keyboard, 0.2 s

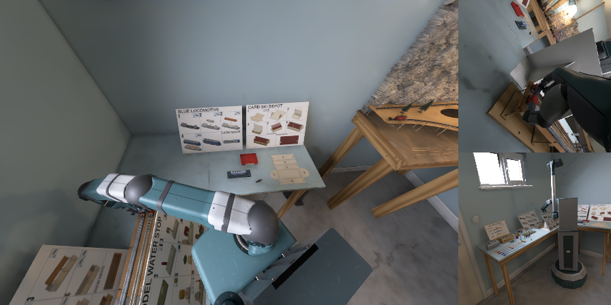R -413 769 237, 18 94 -29, 98 -16 9, 12, tips 18 28 106, 18 65 108, 6 44 63. Base. Camera 858, 0 78 62, 100 0 0

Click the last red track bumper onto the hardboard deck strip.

> d1 r3
